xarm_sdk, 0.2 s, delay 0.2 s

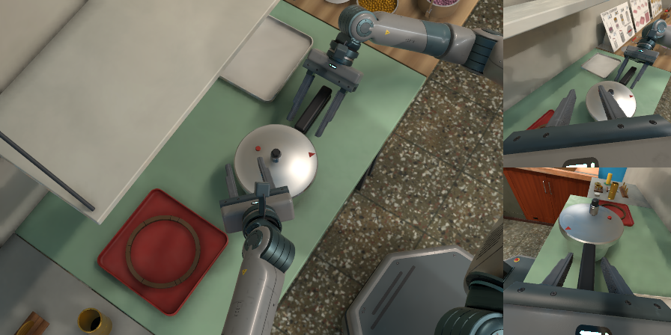R 596 -44 918, -5 80 -60, 100 7 0, 67. L 594 182 1084, 64 -54 -55, -64 -76 1, 55. Base. Camera 263 538 2251, 25 -29 -92, -79 -61 -3
right.set_servo_cartesian([596.5, -44.3, 917.6, -180.0, -53.0, 93.8])
right.set_gripper_position(444)
left.set_servo_cartesian([593.8, 182.2, 1083.6, 179.1, -56.6, -39.4])
left.set_gripper_position(364)
base.move(0.0, 0.0, 0.0)

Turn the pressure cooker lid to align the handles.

right.set_servo_cartesian([597.9, -61.3, 981.3, -179.9, -53.0, 93.7])
right.set_gripper_position(531)
left.set_servo_cartesian([593.8, 182.4, 1083.6, 179.2, -56.6, -39.5])
